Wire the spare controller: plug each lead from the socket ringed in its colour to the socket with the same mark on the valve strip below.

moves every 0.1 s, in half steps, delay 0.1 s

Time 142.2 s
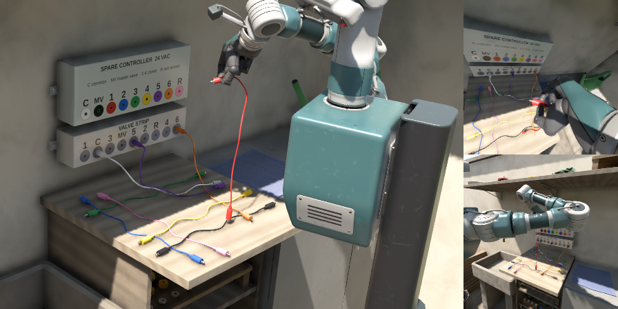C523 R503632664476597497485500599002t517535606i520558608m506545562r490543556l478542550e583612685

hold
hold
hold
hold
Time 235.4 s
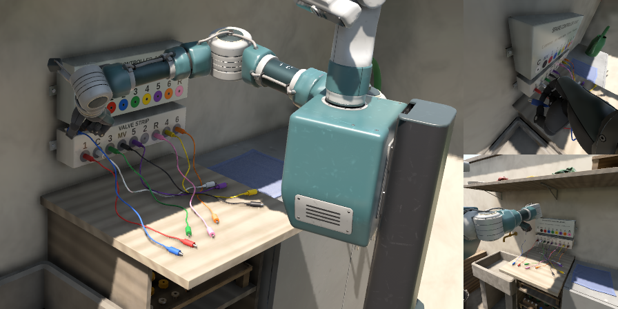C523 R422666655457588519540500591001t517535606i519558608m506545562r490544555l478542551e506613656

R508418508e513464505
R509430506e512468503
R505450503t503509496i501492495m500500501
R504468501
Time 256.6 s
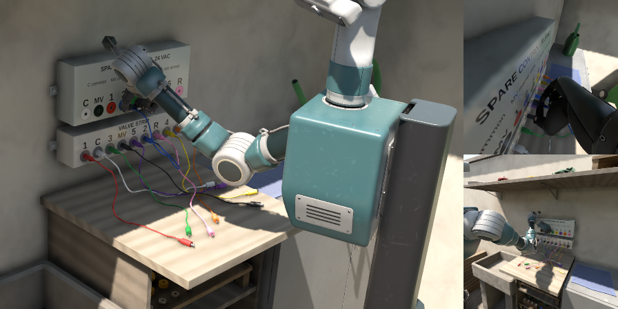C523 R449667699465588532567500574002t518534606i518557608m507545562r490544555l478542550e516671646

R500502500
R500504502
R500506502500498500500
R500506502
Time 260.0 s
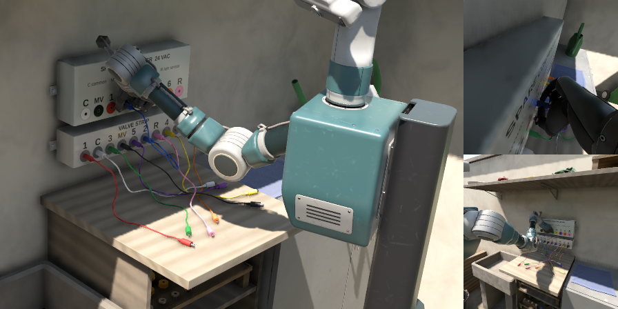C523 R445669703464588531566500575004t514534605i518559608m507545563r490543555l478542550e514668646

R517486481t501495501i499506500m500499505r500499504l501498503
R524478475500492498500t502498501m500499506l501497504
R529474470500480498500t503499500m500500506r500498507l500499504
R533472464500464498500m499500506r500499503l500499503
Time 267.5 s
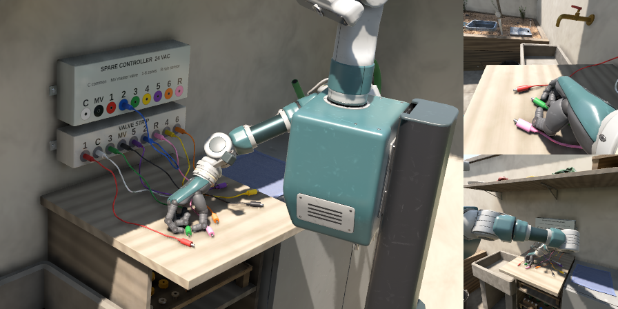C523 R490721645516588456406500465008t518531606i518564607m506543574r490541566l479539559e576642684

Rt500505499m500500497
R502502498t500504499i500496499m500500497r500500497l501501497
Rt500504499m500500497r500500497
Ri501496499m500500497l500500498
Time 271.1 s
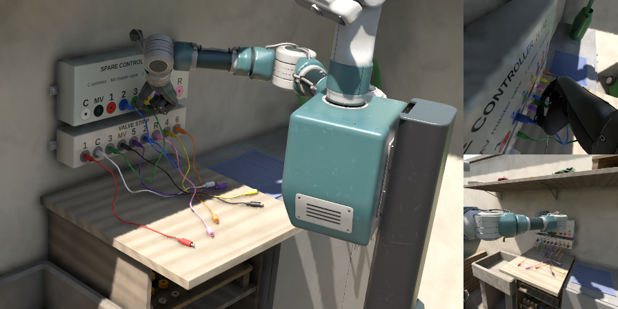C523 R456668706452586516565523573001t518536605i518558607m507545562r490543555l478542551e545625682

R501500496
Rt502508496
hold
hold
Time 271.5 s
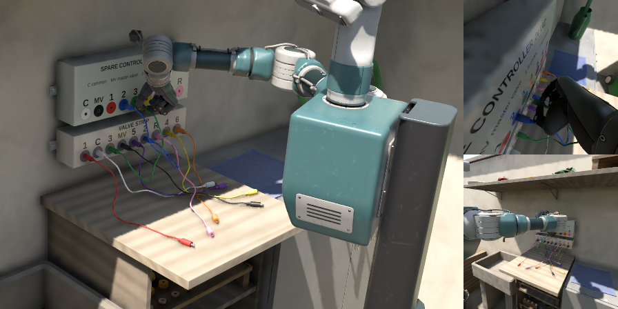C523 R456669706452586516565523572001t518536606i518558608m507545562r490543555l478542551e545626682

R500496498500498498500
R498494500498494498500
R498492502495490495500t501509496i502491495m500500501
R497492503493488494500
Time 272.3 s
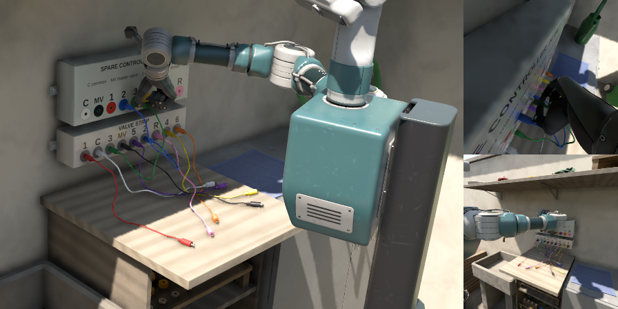C523 R454667707456590507558522578001t518536605i519558608m507545563r490543555l478542551e544624682

R497498503502500502500
R498498500503500505500
R496498499505502505500i502490494
R496498499505502507500t502512494i502488493
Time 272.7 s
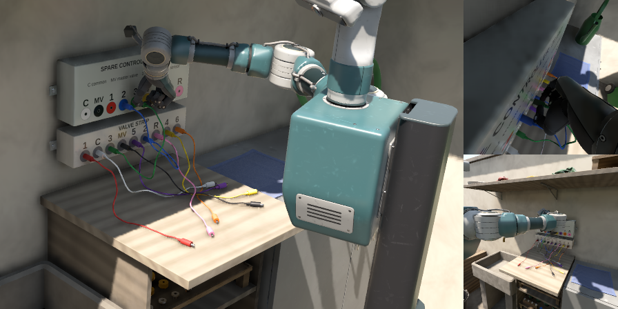C523 R454667708455589508558523578001t518536605i519558608m507545563r490543555l478542551e544624682

R494498499505502505500t502514493i502486491
R494498501503500505500t503516492i503485490
R494498501503500503500t503517490i503483488
Rt504519489i504481487
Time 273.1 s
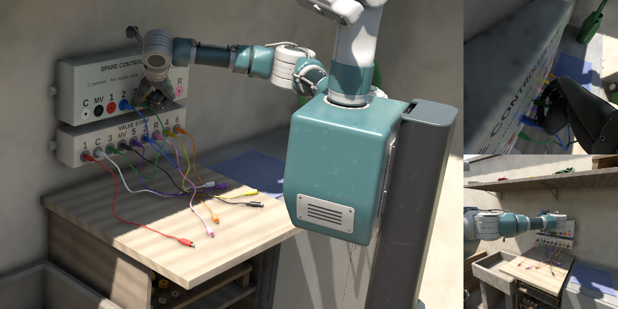C523 R453667709452587510558523578001t517536605i518558607m507545563r490543555l478542551e544625682

R496496499
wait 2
Rt505520488i505481486
R494496501
R491498502i505480486
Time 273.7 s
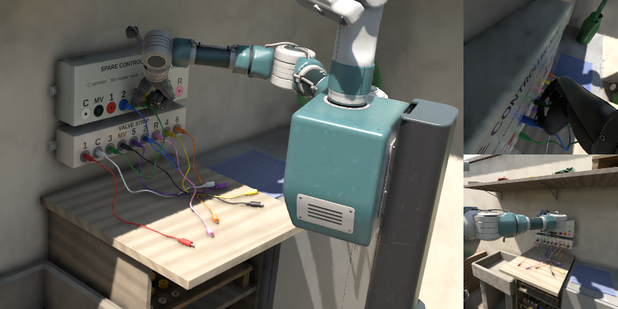C523 R453667709452587511558522578000t517537605i518559608m507545563r490543555l478542551e544625682

R491498504
R491496504
R488496506
R486496507
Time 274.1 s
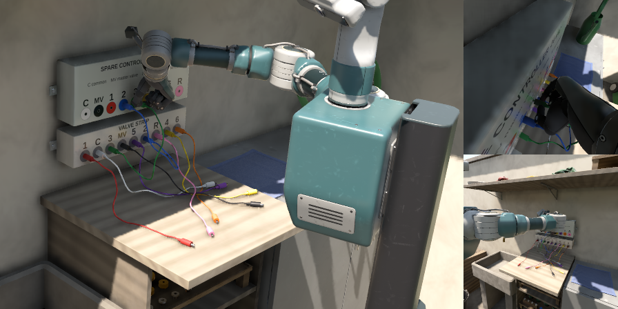C523 R453667709452587511558522578000t516537605i518559607m507545563r490543555l478542551e543625682

R486496507
R486496509t505520488
R483496511
hold
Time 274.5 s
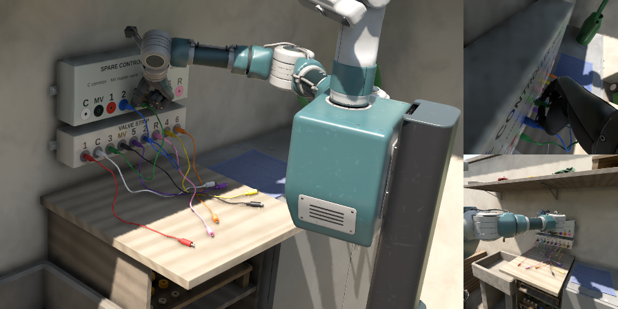C523 R452667710452587511558522578000t514537605i518559607m507545563r490543555l478542551e543625681

hold
Rt506518489i504481488
R488496506t503509495i502490495
R491498504t501500500i500499500
R494498501t501499500i500501500
R498500498t501498500i500502500
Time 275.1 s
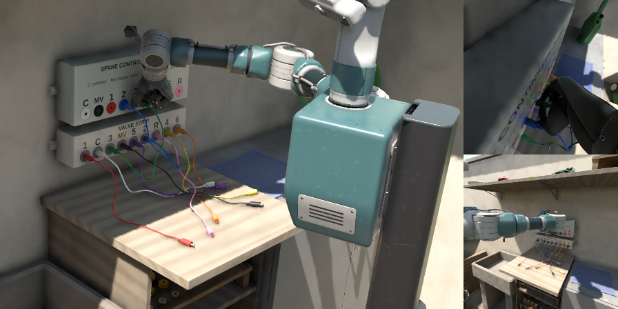C523 R452667710452587511558522578001t512536605i518559608m507545563r490543555l478542551e543625682

R508498492503502497500t500498500i500502499
R515496487510504494500t500496502i500502500
R519494480521510488500i500502500
R521494478530514484500t500498500e475490492
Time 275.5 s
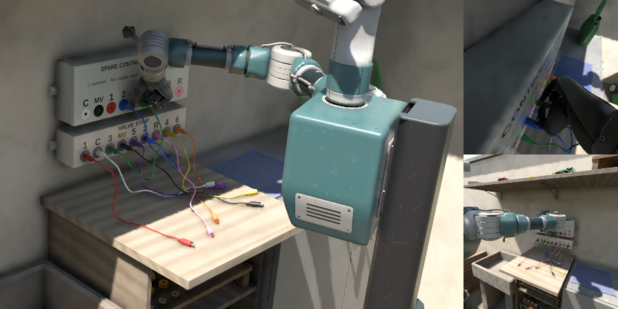C523 R452667710454587514560519578005t513533605i518562607m507545563r490543555l478542551e542625682

R517498481523510487500t501499499m500499503r500498502l500499502
R511502486514506493500t504502500i500497500m499498511r500497511l501497509
R506504491t504504501i500495500
R497502493i500495500
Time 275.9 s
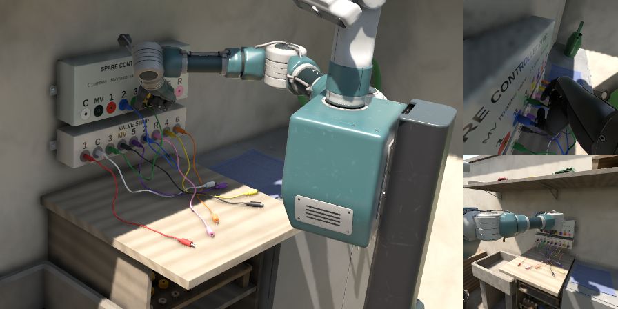C523 R456667707463587532566501575007t515532605i518562608m507544567r490541559l478540554e540624680

R497498495500500498500t501503500i500495500
Ri501495500
R498498498t501502500i501495500
Rt500502500i501495499
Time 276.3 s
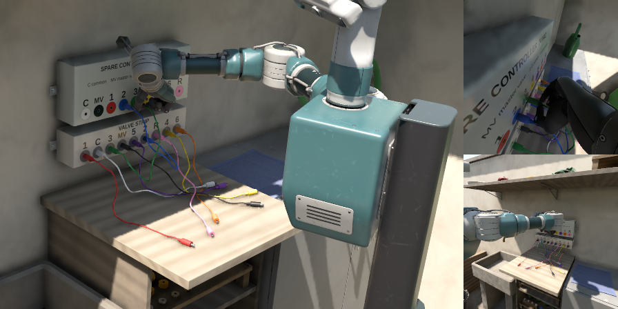C523 R456667707464587533566500575000t517536606i518557608m506543573r490540566l479539560e539624680

R496498501t500500501i500494499
R491496504t500501499i500497498
R488496506t501508495i502492495m500500498r500500498l500500498
R484494509t501506497i501493497m500500497r500500497
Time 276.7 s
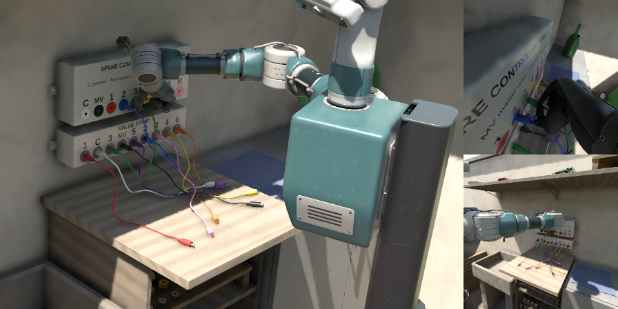C523 R456667707464588533567499575000t517536607i519554608m506543574r490540566l479539560e538624680

R481496512i501493497r500500497l501500497
R481496510t500506497i501492496m500500497r500500497
R482496506t501507497r500501498l500501498
R480498508t501507496i502491495m500501498r500501498
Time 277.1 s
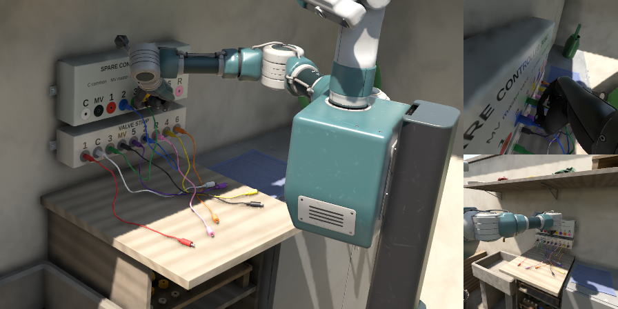C523 R455667708465588533567499574000t517537606i519554608m506543570r490540563l479539557e537624679

hold
R479500510t501508496i502490495m500500498r500501498l500501499
R478498514t501509495i502489494
R478496514
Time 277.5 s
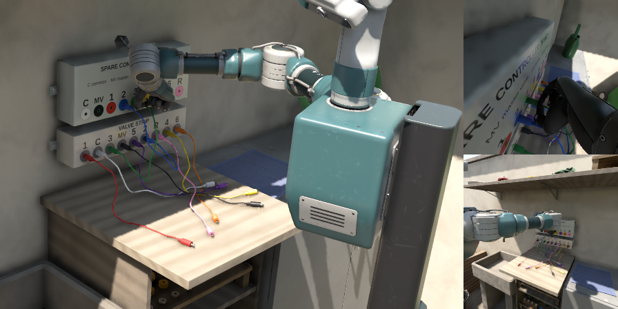C523 R455667708465588533567499574000t518537606i520554608m506544568r490541561l478540555e536625679

Rt502510495i503488494m500500499r500500499l500500499
R479496512
Rt502511494i503487493m500501499r500501499l500500499
hold
R477496511t502513493i503486492m500500499r500501499l501500499
hold
Ri503485491m500500499r499500499l500500499
R479496510t501508495i502491494m500500501r500499501l500500501
R482496508t501499500i500501498m500498504
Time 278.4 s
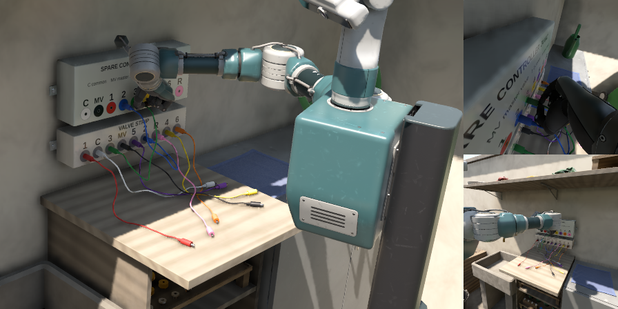C523 R455667708465588533567499574000t517538606i519554608m506544565r490543558l479541553e536625679

R486498507t500493502i499509500m500499507r500498506l501498506
R490496506t500491503i499510501m500500506r500500504
R497494503500500500500t501490503i499509502m500501504r500500504l500499504
R503496497t501492501i499506502m500500502r500500502
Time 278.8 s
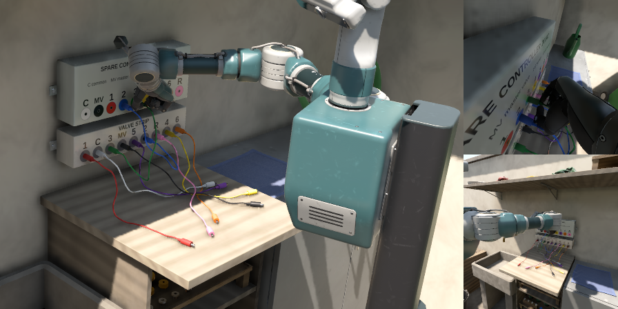C523 R454667708464587533567499575003t517534606i518560606m506543571r490541563l479539558e537625679

R517492481500498498500t501494500i500501500m500500502r500500502l500500501
R521482470500492498500t500494500r500500502
R521478453500474500500t500497500r500499501
R518484438498452500500t500502500e559492519
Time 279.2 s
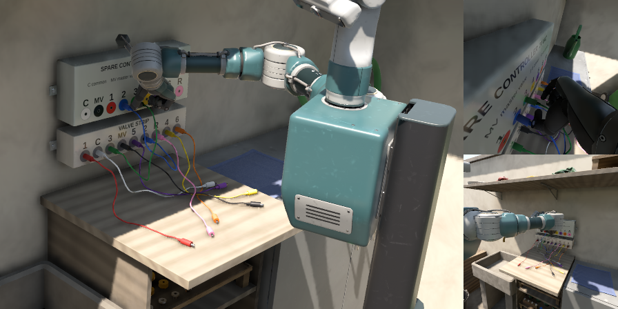C523 R456665706464588532565499576014t518526607i518566608m506543574r490541565l479539559e539624681

R512496427498428500500e579494522
R506506417498408500500t500503499e592498521
R505516413498398500500e599506516
R508520412500396500500e598506512
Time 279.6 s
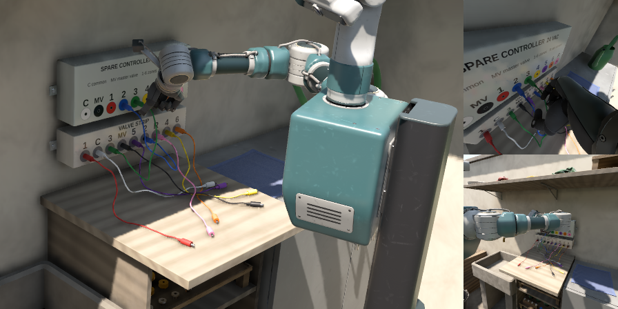C523 R458664691453588510521500598012t518528607i518565608m506543574r490540566l479539559e555623685

R512526412500396500500
R515528413498396500500
R516530420498402502500
R516532428498408502500e537498498
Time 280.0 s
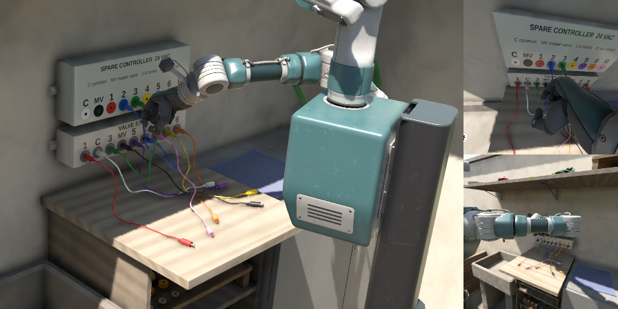C523 R461669671460588476447500585011t518528606i518565608m506543574r490540566l479539559e574624686

R516532436498414502500e516496500
R517532442500422502500
R517534444500426502500
R517536444500424500500
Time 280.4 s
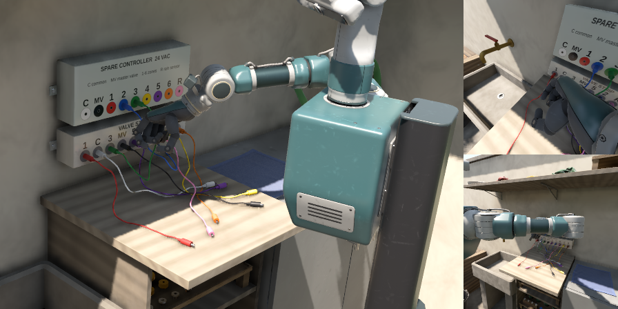C523 R465676657482588456407500537011t518528606i518565608m506543574r490540566l479539559e578624686

R519540445500424500500e461538499
R523546442500420500500
R533560438500410500500
R539572435500402502500
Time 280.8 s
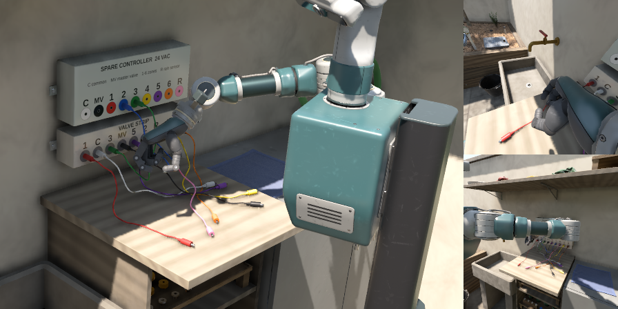C523 R471685645509588454402501482011t518528606i518565608m506543574r490540566l479539559e570631686

R545588445500406502500
R544594459500418502500
R538586476500440500500e449542480
R527572488502462500500e464526486
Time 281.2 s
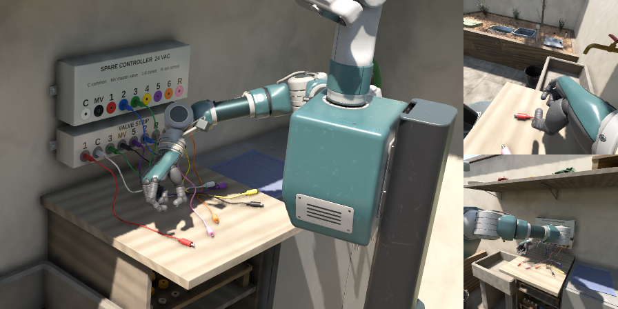C523 R480703634536588468434500425011t518528606i518565608m506543574r490540566l479539559e555642683

R515548495502482500500
R505524497
R500508498
hold
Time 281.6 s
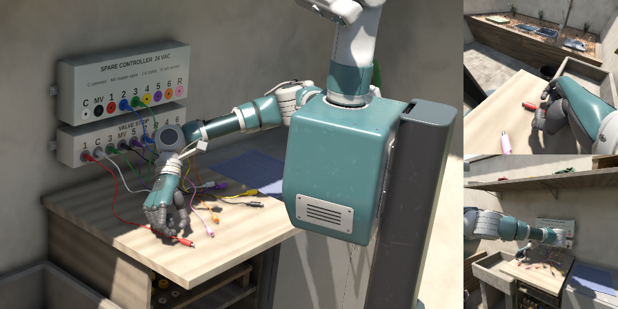C523 R484715633541588475449500414011t518528606i518565608m506543574r490540566l479539559e550646681

hold
R503498497
R507502495
R512506492
R519514490502504502500
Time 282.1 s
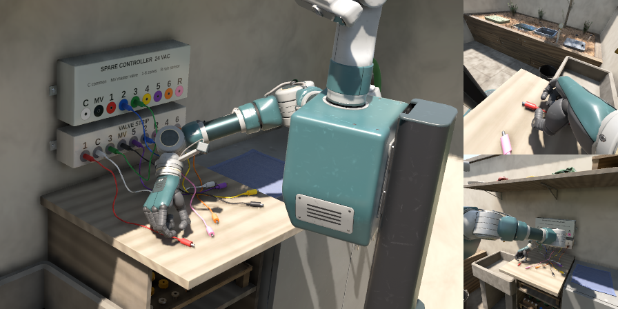C523 R485715633541588475448500414011t518528606i518565608m506543574r490540566l479539559e551646681

R523518487
R519520490
R508520494500502500500t500502500i500498500
R501516496t500501500i500498499
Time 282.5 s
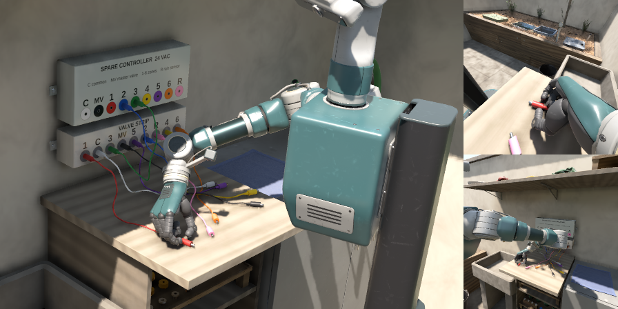C523 R489719631539589475447500415011t518528606i518565608m506543574r490540566l479539559e554647681

R500510498t499503499i500496498m500500497r500501498l500501498
R500504498t500499500i499500500m500501500r499500500l501500500
Rt499501500i500498500m500501500
Rt499504499i500497499m500500498r500500498l500500498
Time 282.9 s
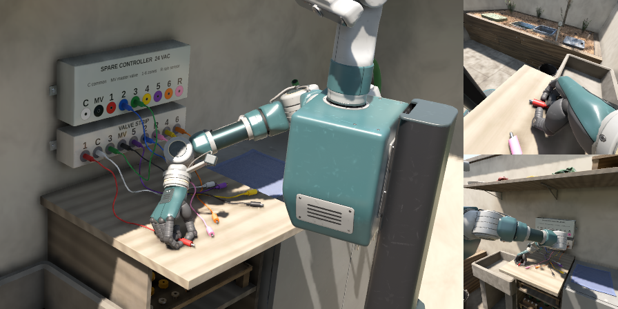C523 R489721631539589475446500416008t518530605i518562606m506544573r490540565l479539559e554649681

Rt500505499i501495499m500500497l501500497
Rt500505499m500500497r500500497
Rt500504499i501496499m500500497r500500497l501501498
R502502498m500500497l500500498
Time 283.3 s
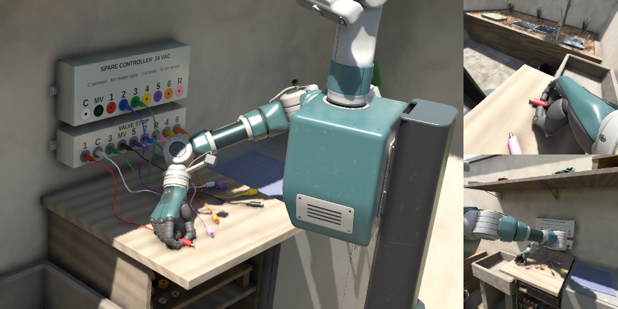C523 R488721631539589475446500416003t519534605i519559606m506544570r490540562l479539556e554649681

Rt499504499i500496499m500500497r500500497l500500498
Rm500500497r500501497l500500498
Ri500495499m500500497l500501498
Rt500505499m500500497r500501498l500501498
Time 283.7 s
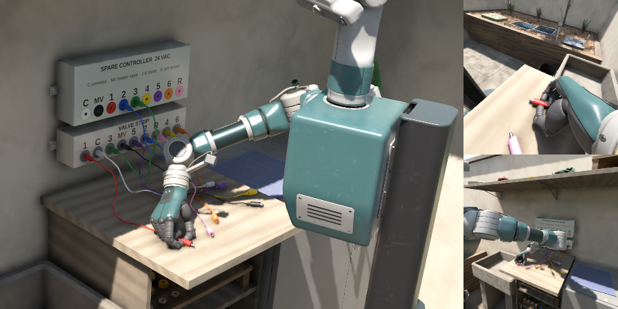C523 R488721631539589475446500416002t518535605i518559606m506544566r490541559l479540553e554649681

Rt500507498i501493498m500501498r500501498
R500498498t501513494i502488494m500501500r500501499l500501499
R498490500t502518490i504484490m500501500r499501499
R492468498500504500500r499501499
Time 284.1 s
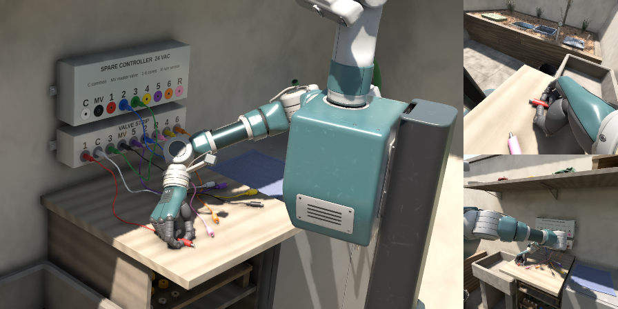C523 R488721631539589475446500416001t518535605i518558607m506545564r490542557l478541552e554649681

R486444497500510500500t501515492i503486492m500500499l500501499
R477422501500528500500t501510495i502490495m500500498r500501498
R469408509500548498500t501508496i502492496r500501499e541456517
R461406528500568500500e555446519
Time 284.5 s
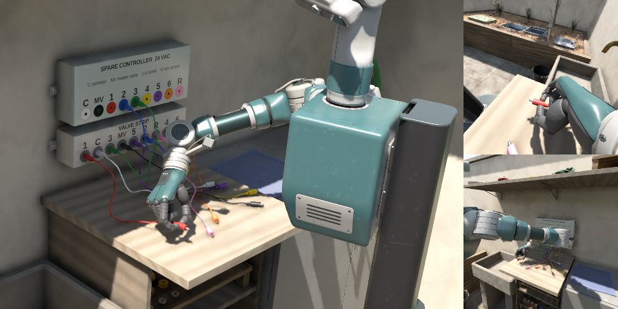C523 R484708632535589469434500425001t518536605i518558607m506545562r490543556l478542551e557645682

R456412541500582500500
R456424550500590500500
R459434552500590500500t501510495i501490495m500500501
R464446551500584500500t501512494i501488494
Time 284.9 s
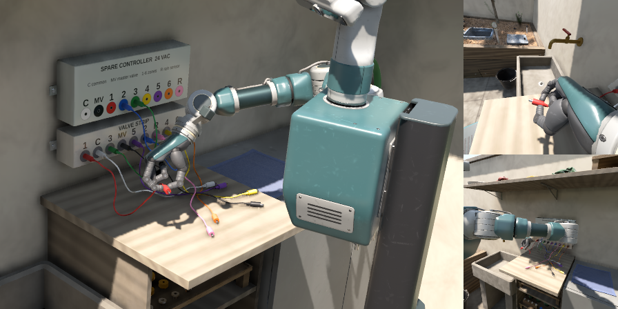C523 R474690641512589455403500475001t518536605i520558607m506545562r490543556l478542551e569634686

R465454547498576500500t502514493i502486492
R467460546498574500500t502516491i503485491
R469462546500574498500t502518489i504483489
R471464547502574498500
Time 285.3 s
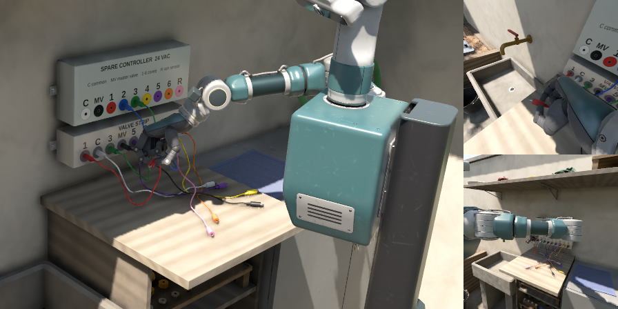C523 R466681652486588455405501531001t518536606i519558607m506545563r490543556l478542551e576628686

R465462554502580500500
R462462561500590500500
R460464567500598500500
R460466569502600498500e413496497
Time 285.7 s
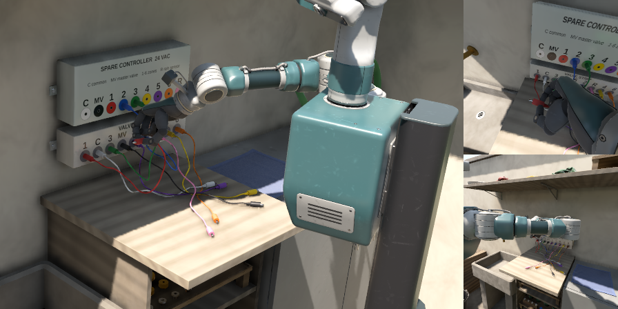C523 R457672665463588471440501580001t518536606i518558607m506545563r490543556l478542551e571628686

R462468567502600498500e396490489
R464472568502600498500
R467482562504596499500
R471494555509590496500
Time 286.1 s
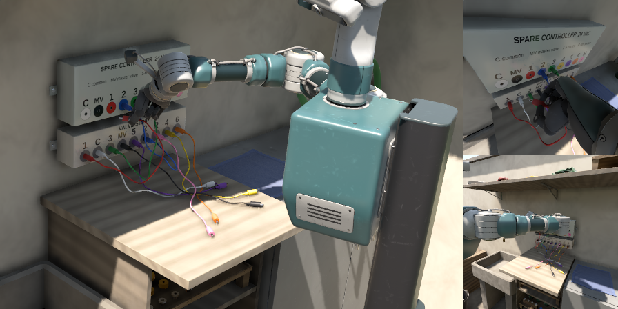C523 R449666681453588503508501600001t518536606i518558607m506545563r490543556l478542551e551627684

R474502541512580492500e388502452
R477510528516568491500e393504445
R484510515516550491500e415506450
R490510506510530492500e448504466
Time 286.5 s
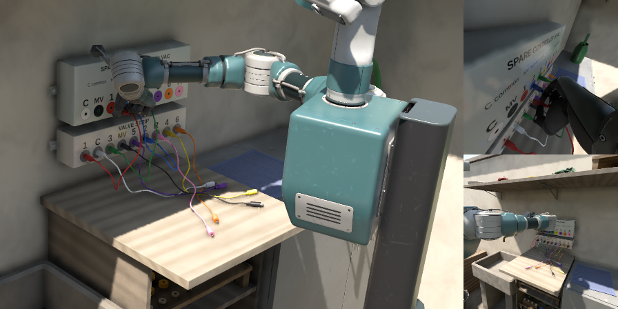C523 R443667691467588534559491581001t518536606i518558607m506545563r490543556l478542551e527627674

R498504502505516495500t502517491i504484490
Rt501512494i502488493m500500499
Rt501508496i502492495r500501499
R501500496
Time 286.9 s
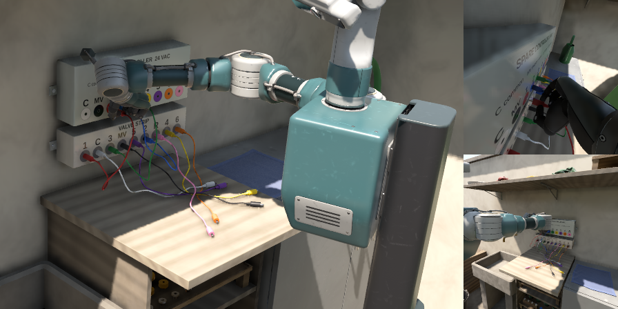C523 R443668692473588540566486574001t518536606i518558607m506545562r490543556l478542551e520628670

hold
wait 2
R501500496
Rm500500501r500499501
hold
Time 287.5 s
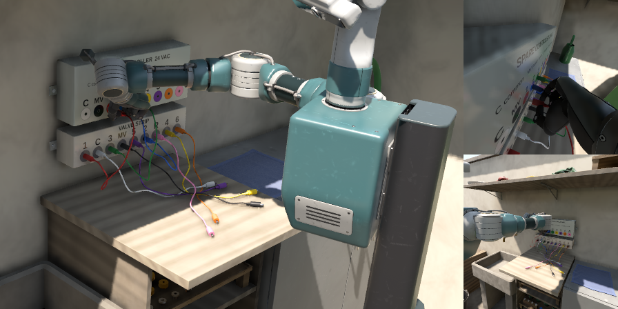C523 R443668692473588540566486574001t518536606i519558607m506545562r490544555l478542550e520628670

R503498497
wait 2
R500496500
R498494502498500498500
R498492502498502498500
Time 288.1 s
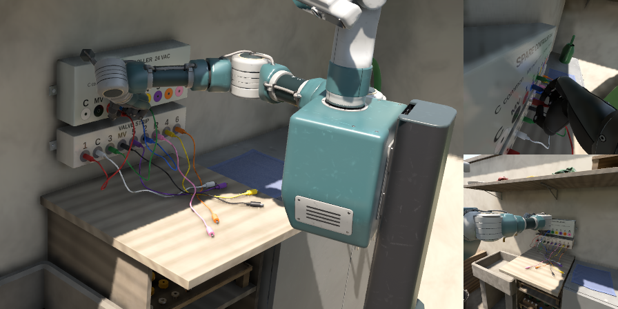C523 R443668692473588540566486574001t518536606i519558607m506545563r490543556l478542551e520628670

R498494500
R498496502
R495496503
R495496503
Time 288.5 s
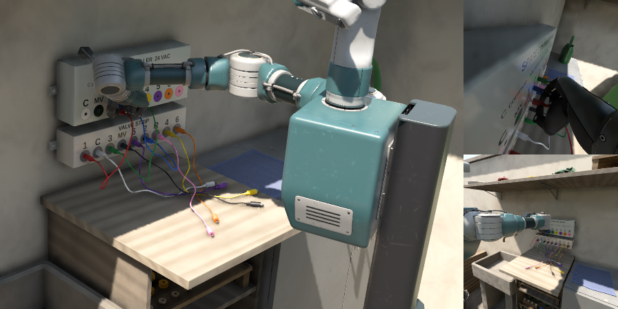C523 R442667693475588539567486573001t518536606i519558607m506545563r490543556l478542551e519627669

hold
R497498497502500502500
R496498499
R496498499
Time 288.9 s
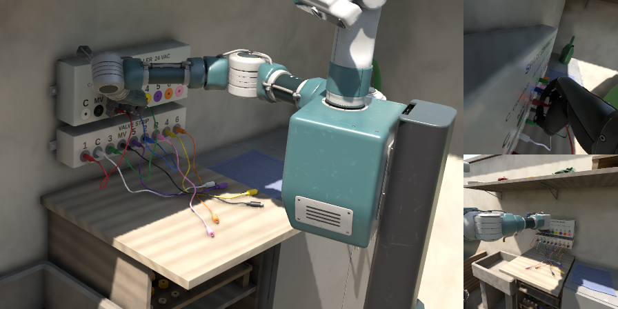C523 R441667694475588540567486573001t518536606i519558607m506545563r490543556l478542551e518627668

R496498499502498500500t502511495i501489494
Rt502513493i502487492
R498500500t503515492i503485491
Rt503517491i504484490
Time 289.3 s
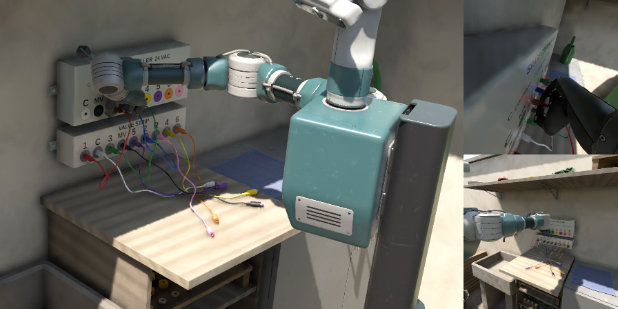C523 R441667694474588541566486573001t518536605i518558607m506545563r490543556l478542551e518627668

Rt503519489i504482488
Rt503520488i504481487
hold
R498498500
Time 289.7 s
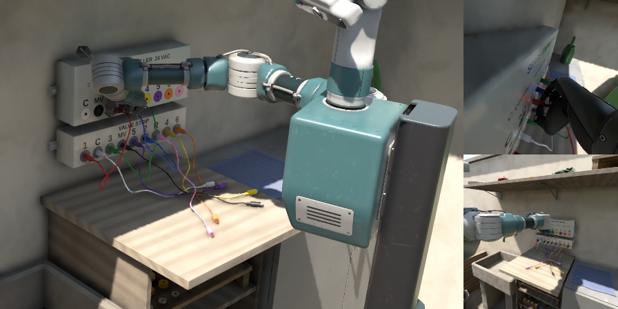C523 R441667694474588541566486573001t518536605i518558607m506545563r490543556l478542551e518628668

R498498502t504520487i505480486
R495498503
R495498505
R493498505
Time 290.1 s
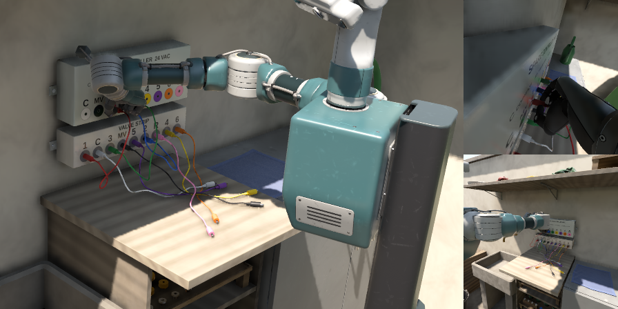C523 R440667694474588540566486573001t518536605i518558607m506545563r490543556l478542551e518628668

R493498505
R493498505
R493498505
R492498506
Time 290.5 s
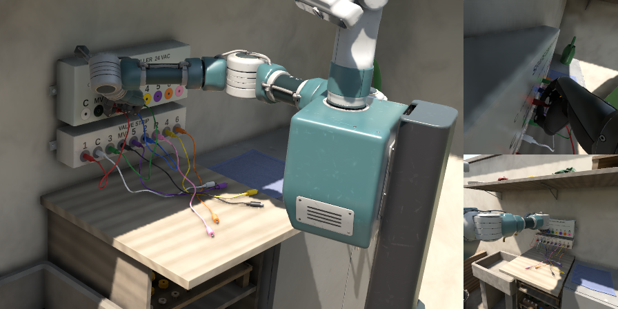C523 R439667695474588540566486573001t518536605i518558607m506545563r490543556l478542551e517628667

R492498508
R492498508
Rt503520487i504480487
hold
hold
